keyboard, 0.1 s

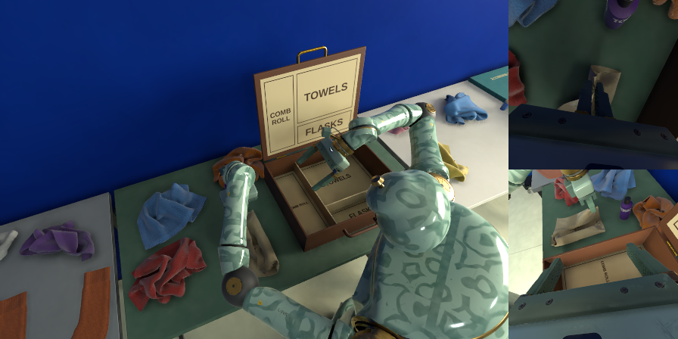R 142 723 607, -74 64 -22, -29 0 96, 110. L -92 835 550, -10 99 12, 92 4 38, 7. Base. Camera 924, -3 75 66, 100 5 0

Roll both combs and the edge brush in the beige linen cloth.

L> d8 r1 w3
